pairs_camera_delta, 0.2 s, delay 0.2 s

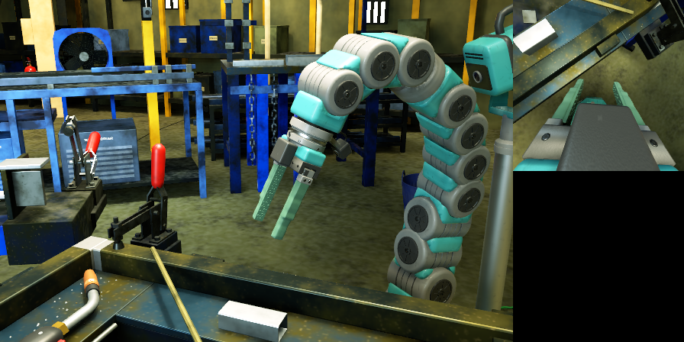R 21 82 818, -40 90 18, -44 -35 83, 57. Camera 1235, -1 -96 -28

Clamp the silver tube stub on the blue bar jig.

position x=-8 y=+14 z=-59 rotation rx=-5.1 ry=+12.6 rz=+11.5
